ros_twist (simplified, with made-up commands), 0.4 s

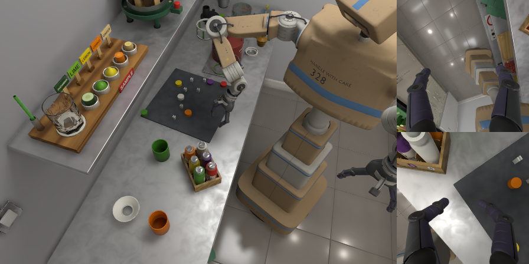R 339 -369 126, 41 -13 -90, -32 -95 -1, 55, tips 0 -36 146, 0 36 147. L 455 279 488, 0 0 -100, 0 -100 0, 126, tips 0 75 146, 0 -74 147. Base. Camera 1007 155 1260, -40 -39 -83, -69 73 -1

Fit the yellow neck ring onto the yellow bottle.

right_twist: {linear: {x: -0.191, y: -0.108, z: -0.066}, angular: {x: 0.04, y: 0.07, z: -0.69}}
right_gripper: {position: 0.055}
right_thumb: {thumb_x: 0.000, thumb_y: 0.000, thumb_z: 0.000}
right_index: {index_x: 0.000, index_y: 0.000, index_z: 0.000}
left_twist: {linear: {x: 0.000, y: 0.000, z: 0.000}, angular: {x: 0.00, y: 0.00, z: 0.00}}
left_gripper: {position: 0.126}
left_thumb: {thumb_x: 0.000, thumb_y: 0.000, thumb_z: 0.000}
left_index: {index_x: 0.000, index_y: 0.000, index_z: 0.000}
cmd_vel: {linear: {x: 0.000, y: 0.000}, angular: {z: 0.000}}
